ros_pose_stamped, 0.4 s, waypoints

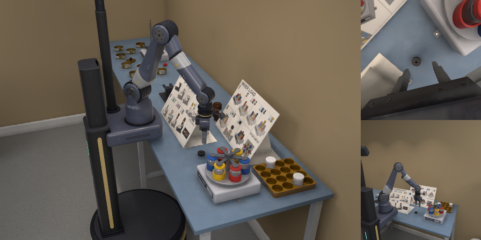R 313 -289 123, -1 0 -100, -42 -91 0, 58. Base. Camera -281 -1746 1111, 27 83 -49, 95 -32 -2
pose: {position: {x: 0.3129, y: -0.2895, z: 0.1230}, orientation: {x: -0.977, y: 0.214, z: 0.004, w: 0.001}}
gripper: {position: 0.0584}
base: {forward: 0.0000, left: 0.0000, turn_left: 0.000}

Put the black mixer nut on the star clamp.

pose: {position: {x: 0.3096, y: -0.2611, z: 0.0539}, orientation: {x: -0.969, y: 0.245, z: 0.002, w: 0.003}}
base: {forward: -0.0001, left: 0.0001, turn_left: 0.000}
